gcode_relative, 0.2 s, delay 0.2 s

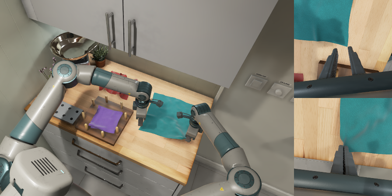R 619 -347 48, 0 0 -100, 100 -1 0, 2. L 594 -78 71, 0 1 -100, -94 -34 0, 29. Base. Camera 15 -303 1092, 57 20 -79, 41 -91 6

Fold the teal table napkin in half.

T1 G91 G1 X0.0 Y0.0 Z0.0 A0.0 B0.0 C0.0 S3.4
T2 G91 G1 X-0.7 Y-1.4 Z-2.3 A-0.1 B0.0 C-1.3 S28.7
